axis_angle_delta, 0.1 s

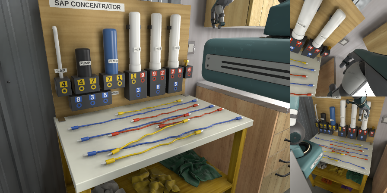R 500 -271 423, -1 -6 -100, 88 -48 2, 33, tips 16 13 112, 15 79 111, 6 44 74. Camera -136 478 404, 82 -48 -32, -51 -86 1

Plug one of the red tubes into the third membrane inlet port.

position: 1.0 -0.3 -4.9; rotation: -0.56 0.15 0.81 5.5; gripper: 1.9; thumb: 0.1 1.2 -0.6; index: 0.1 -1.0 -0.4; middle: 0.0 0.0 0.0
